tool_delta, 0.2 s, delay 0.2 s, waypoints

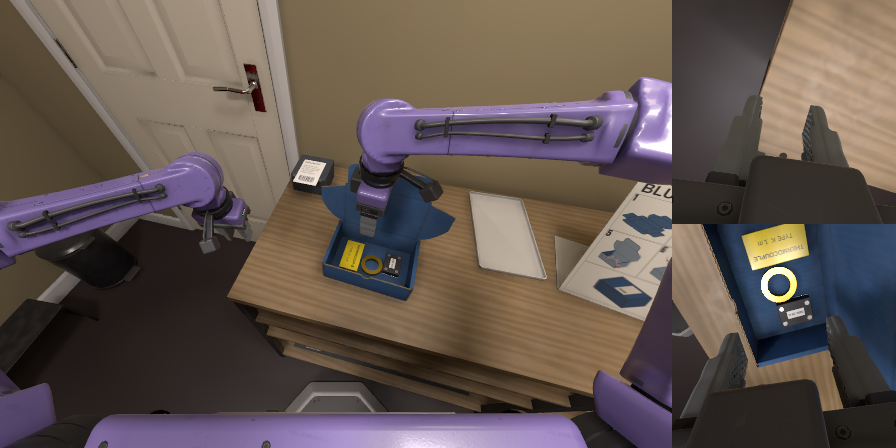R 76 399 332, 3 99 10, 35 -10 93, 63. L -233 490 353, 1 98 17, 100 0 -7, 34. Base. Head 0 52. Camera 623, 0 79 62, 100 0 0

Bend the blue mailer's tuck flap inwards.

R499500500500500500500 L500501500500501500500 B493500465
